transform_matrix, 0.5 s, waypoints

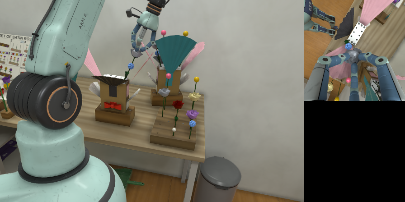R 381 -328 317, 6 33 -94, 89 -44 -10, 24, tips 0 -22 145, 17 10 145, -16 9 145. Base. Camera -524 -73 570, 83 -31 -47, -31 -95 7
matrix: 0.449 0.891 0.061 0.381 0.832 -0.442 0.335 -0.328 0.325 -0.100 -0.940 0.317; gripper: 0.024; thumb: 0.000 -0.022 0.145; index: 0.017 0.010 0.145; middle: -0.016 0.009 0.145
base: 0.000 0.000 0.000

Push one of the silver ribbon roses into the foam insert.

matrix: 0.444 0.894 0.059 0.382 0.834 -0.437 0.336 -0.328 0.327 -0.100 -0.940 0.314; gripper: 0.023; thumb: 0.000 -0.021 0.146; index: 0.017 0.009 0.144; middle: -0.016 0.010 0.145
